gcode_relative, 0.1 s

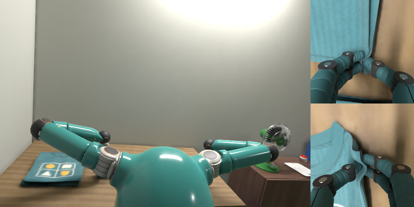R 351 -351 31, 15 -1 -99, -99 6 -15, 0, tips 0 -7 145, 12 8 146, -12 7 146. L 387 255 30, 14 -1 -99, -99 7 -14, 0, tips 0 11 145, 12 -4 147, -12 -4 146. Base. Camera -681 251 669, 96 -23 -18, -21 -97 14

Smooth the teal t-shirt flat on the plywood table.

G4 P0
